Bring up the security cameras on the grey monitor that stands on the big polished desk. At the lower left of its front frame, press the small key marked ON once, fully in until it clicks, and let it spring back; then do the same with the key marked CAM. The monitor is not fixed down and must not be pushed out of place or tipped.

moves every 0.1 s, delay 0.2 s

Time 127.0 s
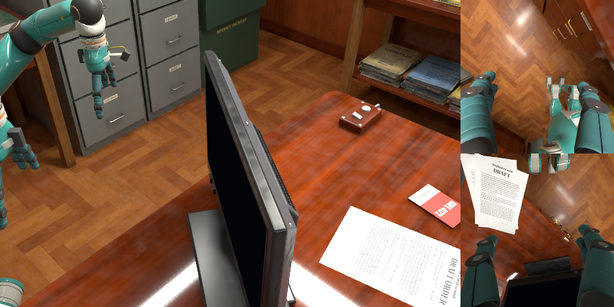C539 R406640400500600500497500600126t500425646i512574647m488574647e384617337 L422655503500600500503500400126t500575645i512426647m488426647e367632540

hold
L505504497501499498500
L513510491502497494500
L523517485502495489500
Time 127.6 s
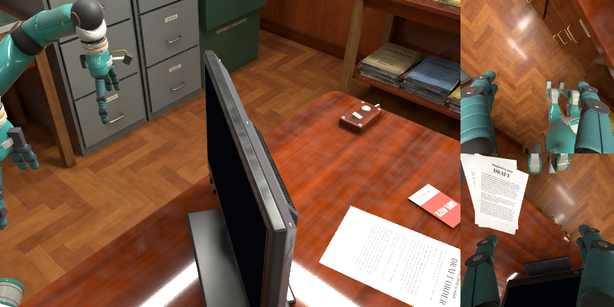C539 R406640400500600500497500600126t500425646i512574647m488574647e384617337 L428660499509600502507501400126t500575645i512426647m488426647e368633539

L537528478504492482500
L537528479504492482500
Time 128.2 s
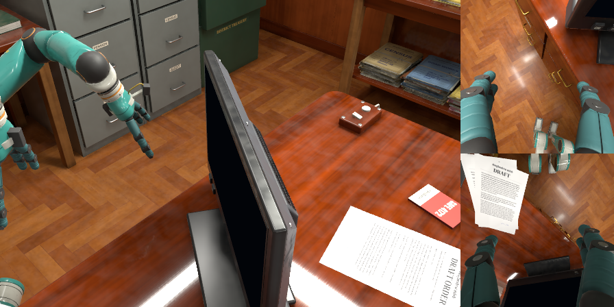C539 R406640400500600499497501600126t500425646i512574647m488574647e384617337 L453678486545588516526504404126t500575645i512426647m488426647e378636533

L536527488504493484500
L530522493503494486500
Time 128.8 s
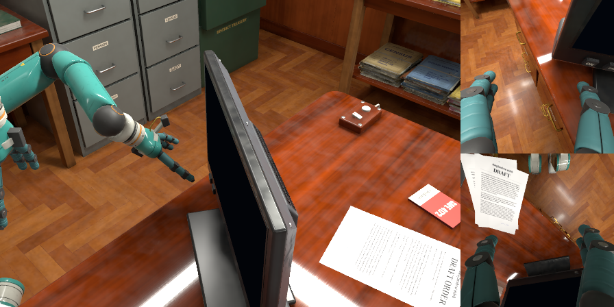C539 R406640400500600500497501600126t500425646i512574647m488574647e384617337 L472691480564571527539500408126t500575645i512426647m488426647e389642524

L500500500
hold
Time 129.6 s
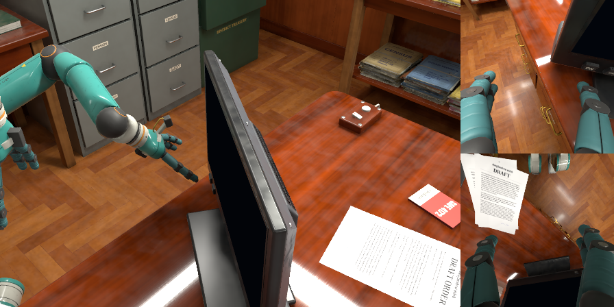C539 R406640400500600500497500600126t500425646i512574647m488574647e384617337 L474690480565571527539500408126t500575645i512426647m488426647e389642523

L505498500
L506498500
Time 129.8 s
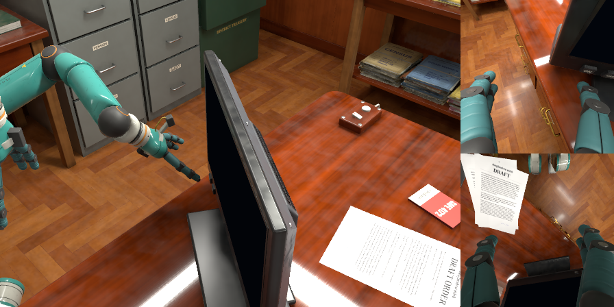C539 R406640400500600500497500600126t500425646i512574647m488574647e384617337 L475690480565571527539500408126t500575645i512426647m488426647e390642522

L506499501
L505499501
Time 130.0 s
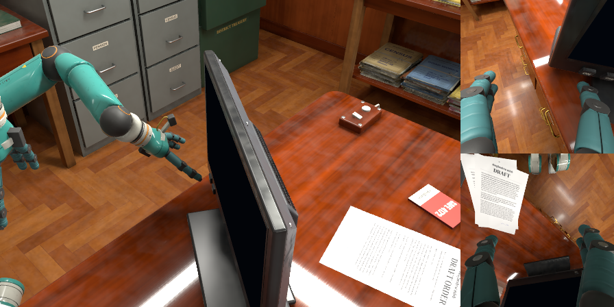C539 R406640400500600500497500600126t500425646i512574647m488574647e384617337 L476689480565571527539500408126t500575645i512426647m488426647e390642521

L505500501
L506500501
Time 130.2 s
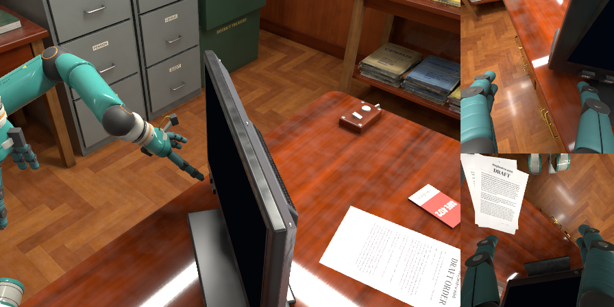C539 R406640400500600500497500600126t500425646i512574647m488574647e384617337 L477689480565571527539500408126t500575645i512426647m488426647e391643521

L505500501
L503500500
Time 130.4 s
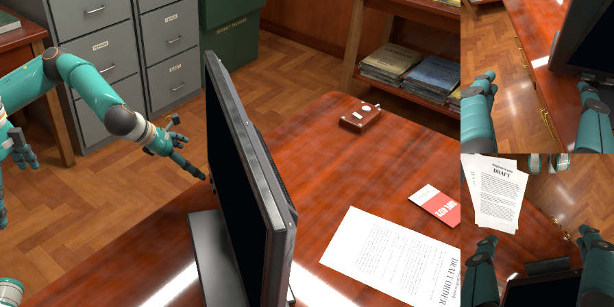C539 R406640400500600500497500600126t500425646i512574647m488574647e384617337 L478689481565571527539500408126t500575645i512426647m488426647e391643520

L502500501
L502500501
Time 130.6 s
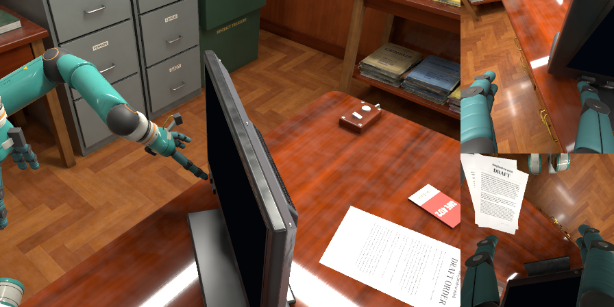C539 R406640400500600500497500600126t500425646i512574647m488574647e384617337 L479689481565571527539500408126t500575645i512426647m488426647e391643520

L502500501
L503500501
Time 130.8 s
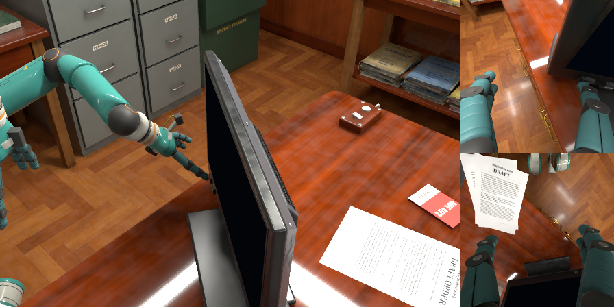C539 R406640400500600500497500600126t500425646i512574647m488574647e384617337 L480689481565571527539500408126t500575645i512426647m488426647e391643520

L503500501500499499500
L503500501
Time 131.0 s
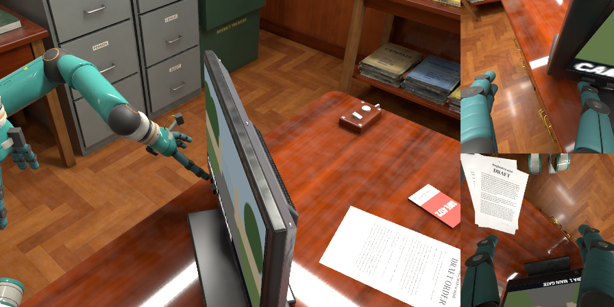C539 R406640400500600500497500600126t500425646i512574647m488574647e384617337 L480689481565571527539500408126t500575645i512426647m488426647e391643520

L500500500500500500500
hold
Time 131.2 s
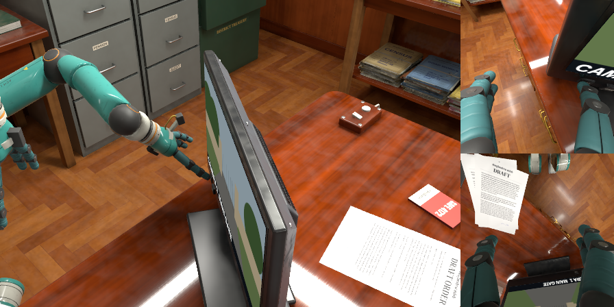C539 R406640400501600500497500600126t500425646i512574647m488574647e384617337 L480689481565571527539500408126t500575645i512426647m488426647e392643520

hold
hold
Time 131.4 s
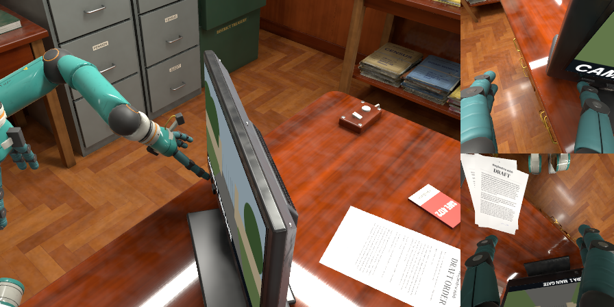C539 R406640400500600500497500600126t500425646i512574647m488574647e384617337 L480689481565571527538500407126t500575645i512426647m488426647e391643520

hold
L501500501500499500500
L499500500
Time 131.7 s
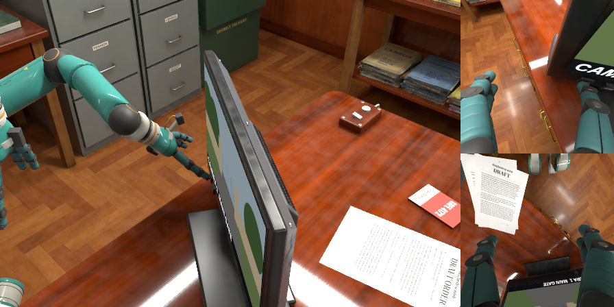C539 R406640400500600500497500600126t500425646i512574647m488574647e384617337 L480689481565571527538500408126t500575645i512426647m488426647e391643520

L494500497
L492500493
L496500485500499500500
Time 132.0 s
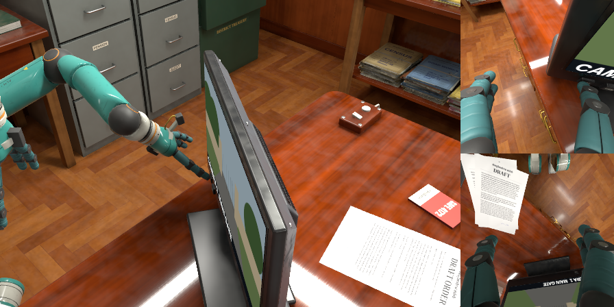C539 R406640400500600500497500600126t500425646i512574647m488574647e384617337 L480689481565571527538500408126t500575645i512426647m488426647e391643520

L501500479
L505500481
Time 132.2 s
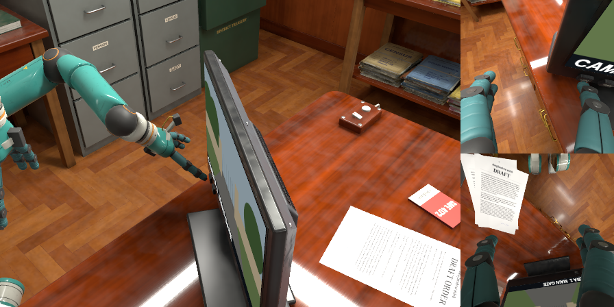C539 R406640400500600500497500600126t500425646i512574647m488574647e384617337 L478689479565571527539500408126t500575645i512426647m488426647e392643519

L506500486
L506500492
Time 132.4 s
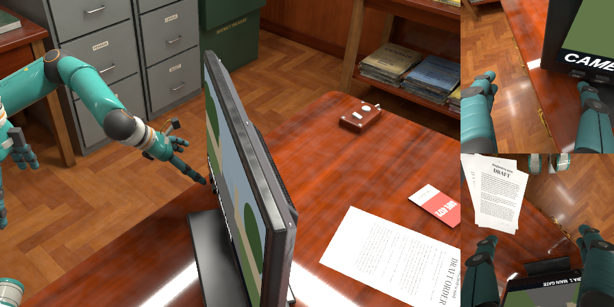C539 R406640400500600500497500600126t500425646i512574647m488574647e384617337 L478689474565571528539500408126t500575645i512426647m488426647e394643515

L504500496
L502500499
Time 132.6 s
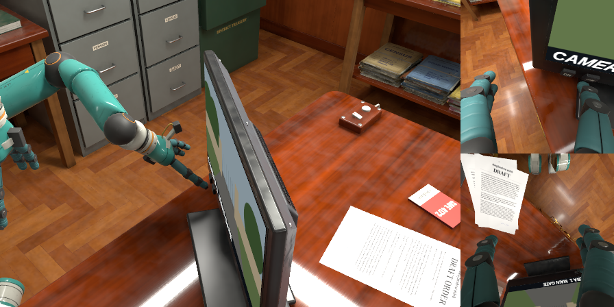C539 R406640400500600500497501600126t500425646i512574647m488574647e384617337 L480689471565571528539500408126t500575645i512426647m488426647e395643513

hold
hold
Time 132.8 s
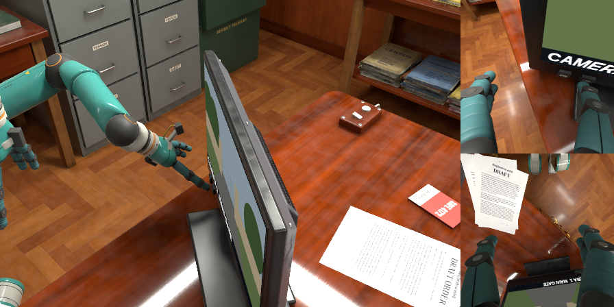C539 R406640400500600500497500600126t500425646i512574647m488574647e384617337 L480689471565571528539500408126t500575645i512426647m488426647e395643513

hold
L502500500
L503500501
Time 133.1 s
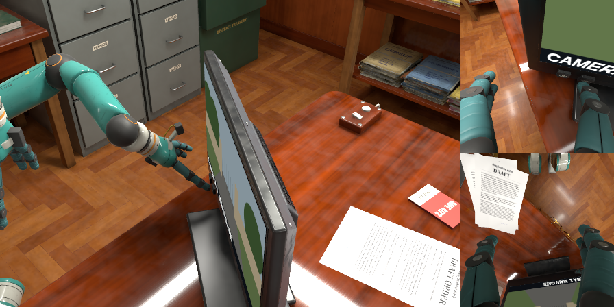C539 R406640400500600500497500600126t500425646i512574647m488574647e384617337 L481689471565571528539500408126t500575645i512426647m488426647e395643513

L503500501
L503500500
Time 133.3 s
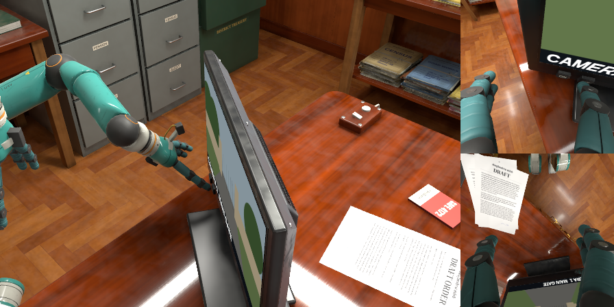C539 R406640400500600500497500600126t500425646i512574647m488574647e384617337 L481689471565571528539500408126t500575645i512426647m488426647e396643512

L503500500
L503500500
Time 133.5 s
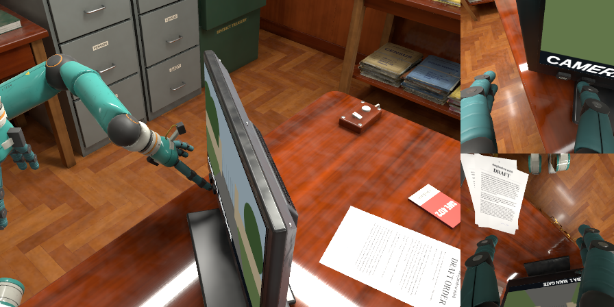C539 R406640400500600500497500600126t500425646i512574647m488574647e384617337 L482689471565571528539500408126t500575645i512426647m488426647e396644512

L503501501
L500500500
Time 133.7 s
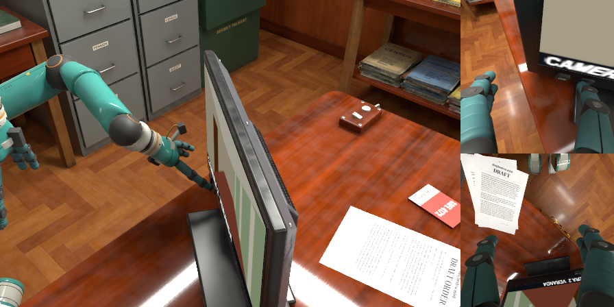C539 R406640400500600500497500600126t500425646i512574647m488574647e384617337 L482689471565571527539500408126t500575646i512426647m488426647e396644512

hold
hold
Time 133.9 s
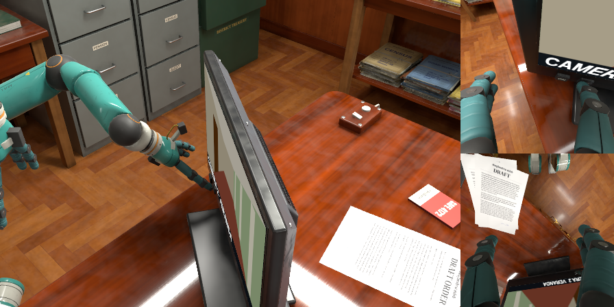C539 R406640400500600500497500600126t500425646i512574647m488574647e384617337 L482689471565571527539500408126t500575646i512426647m488426647e396644512

hold
hold
Lt500501500
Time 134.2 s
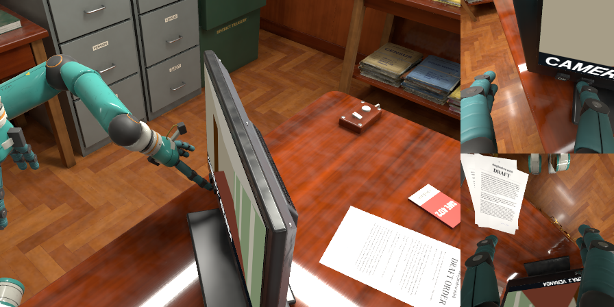C539 R406640400500600500497500600126t500425646i512574647m488574647e384617337 L482689471565571527539500408126t500575646i512426647m488426647e396644512

L499500500
L490500498
L479497495t500501499
L467491492
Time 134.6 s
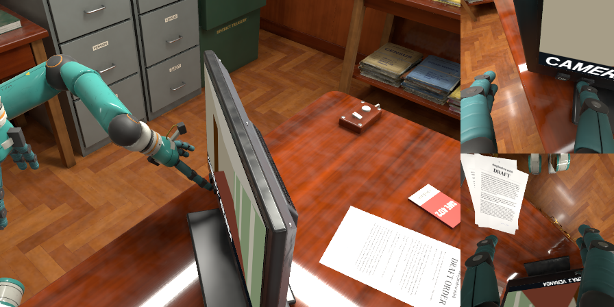C539 R406640400500600500497500600126t500425646i512574647m488574647e384617337 L481689471565571528539500408126t500575646i512426647m488426647e395643513

L460486490t500499500
L459481490
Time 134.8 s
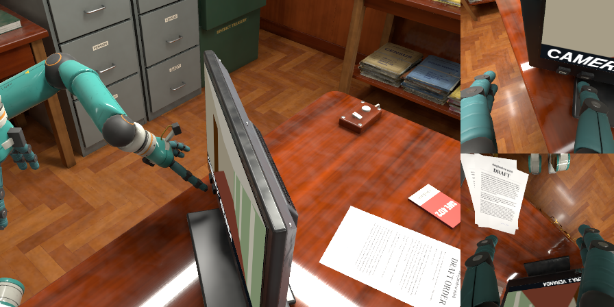C539 R406640400500600500497500600126t500425646i512574647m488574647e384617337 L476688470565571528539500408126t500576645i512426647m488426647e393642515

L463477490
L472480493e491485502
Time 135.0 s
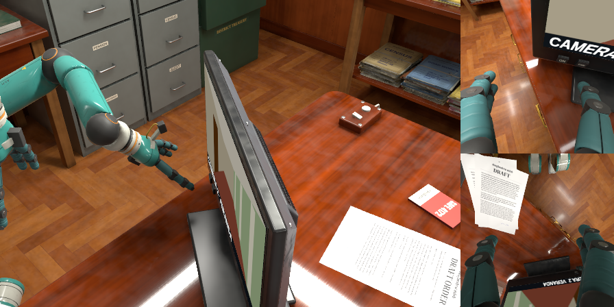C539 R406640400500600500497500600126t500425646i512574647m488574647e384617337 L466684467565571528539500408126t500575645i512426647m488426647e391639517

L482486496
L492493498
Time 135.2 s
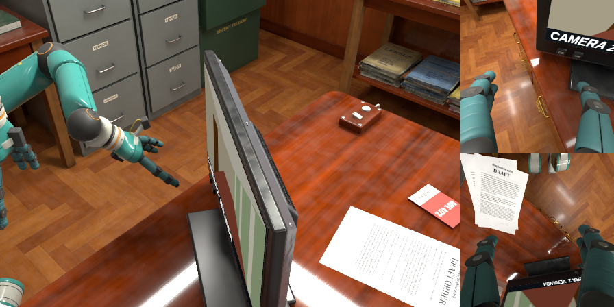C539 R406640400500600500497500600126t500425646i512574647m488574647e384617337 L459679466565571527539500408126t500575645i512426647m488426647e389635518

hold
hold
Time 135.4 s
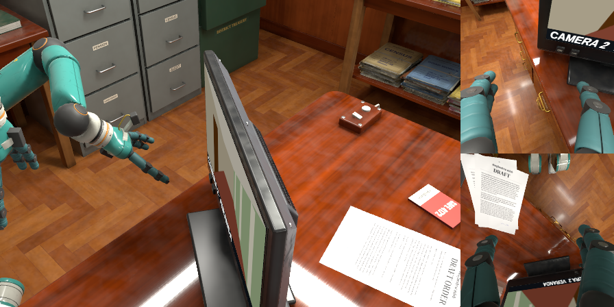C539 R406640400500600500497500600126t500425646i512574647m488574647e384617337 L455677465565571528539500408126t500575645i512426647m488426647e388634518

L500500500
hold
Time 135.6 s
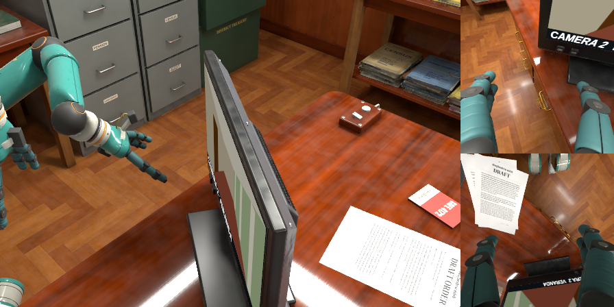C539 R406640400500600500497500600126t500425646i512574647m488574647e384617337 L455677465565571528539500408126t500575645i512426647m488426647e388634518

hold
hold
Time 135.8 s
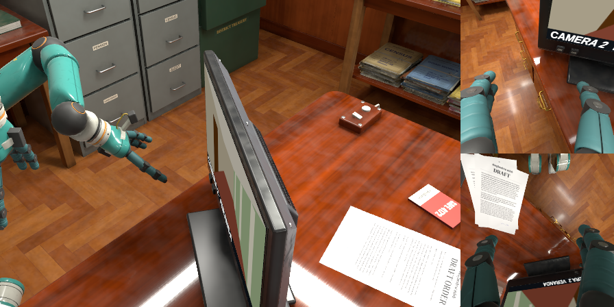C539 R406640400500600500497500600126t500425646i512574647m488574647e384617337 L455677465565571528539500408126t500575645i512426647m488426647e388634518

hold
hold
